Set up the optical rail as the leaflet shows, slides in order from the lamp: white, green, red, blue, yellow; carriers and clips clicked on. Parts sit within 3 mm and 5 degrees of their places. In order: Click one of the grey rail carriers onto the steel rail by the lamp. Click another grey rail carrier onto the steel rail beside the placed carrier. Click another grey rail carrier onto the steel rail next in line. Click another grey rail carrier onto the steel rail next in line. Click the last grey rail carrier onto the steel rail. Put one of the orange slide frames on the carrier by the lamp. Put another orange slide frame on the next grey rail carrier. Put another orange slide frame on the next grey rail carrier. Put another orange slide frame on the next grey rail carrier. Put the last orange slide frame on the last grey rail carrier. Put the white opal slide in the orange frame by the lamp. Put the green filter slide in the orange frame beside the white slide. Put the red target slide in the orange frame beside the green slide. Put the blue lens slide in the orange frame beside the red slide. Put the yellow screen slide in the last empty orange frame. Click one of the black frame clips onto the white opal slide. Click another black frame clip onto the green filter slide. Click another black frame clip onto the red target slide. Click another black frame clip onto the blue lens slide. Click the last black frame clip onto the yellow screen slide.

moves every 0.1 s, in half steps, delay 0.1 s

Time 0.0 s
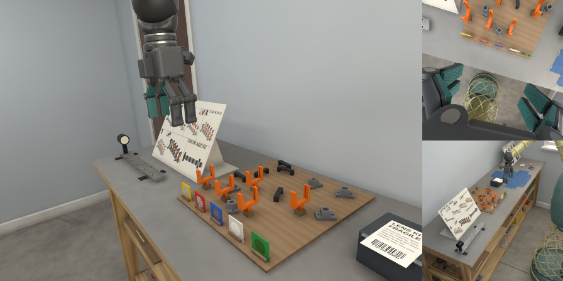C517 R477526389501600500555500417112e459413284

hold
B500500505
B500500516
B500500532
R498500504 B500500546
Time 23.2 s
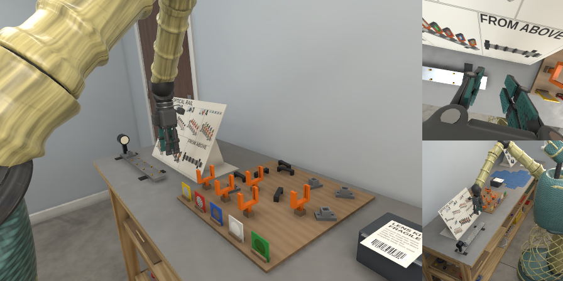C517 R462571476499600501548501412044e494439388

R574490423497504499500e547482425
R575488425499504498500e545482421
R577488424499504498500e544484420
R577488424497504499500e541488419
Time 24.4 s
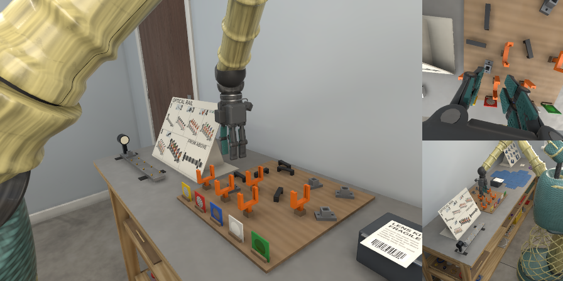C517 R519564437499600500540501408044e523439337

R609488493499504498500e526526474
R607490501499504498500e523528484
R606492509499504498500e522530494
R609496509499506498500e523532501
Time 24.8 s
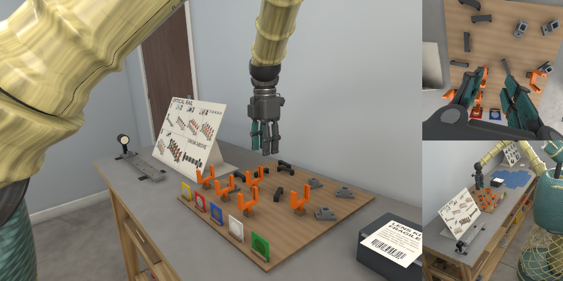C517 R543562436498600500537501407044e529446332

R608502508e523532508
R603516508501504497500e524536514
R599534508501504497500e524542521
R582554506501504497500e523548528
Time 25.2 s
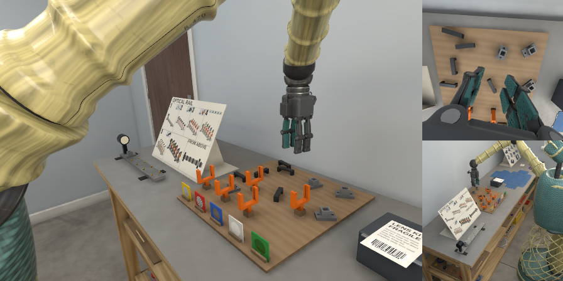C517 R566565437499600500534500406044e534455335

R563570506501504497500e521548529
R537570504501504497500e518540527
R515560503501504497500e513530523
R505542501
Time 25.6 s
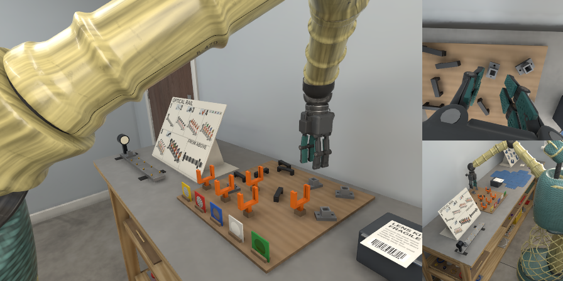C517 R576580438499600500531500405044e538464340

R501524502502502499500
R498512501500502500500
hold
R498498501
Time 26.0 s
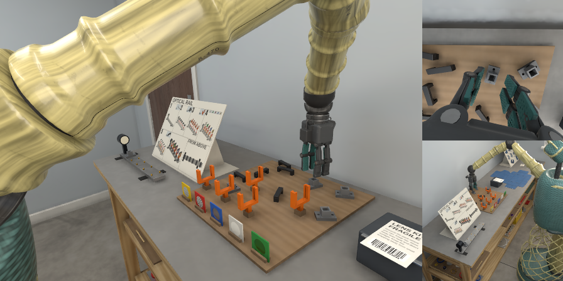C517 R576584438499600500530500404045e539465342

hold
hold
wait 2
R497498502
hold
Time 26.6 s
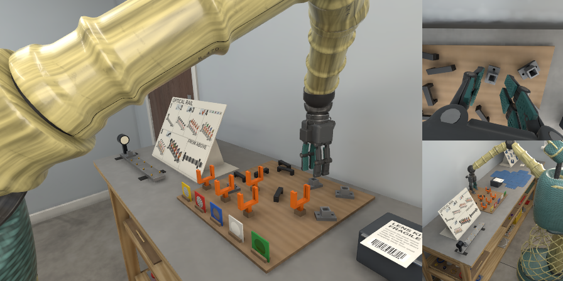C517 R576584438499600500530500404045e539465342

hold
hold
R498512501
R497524502
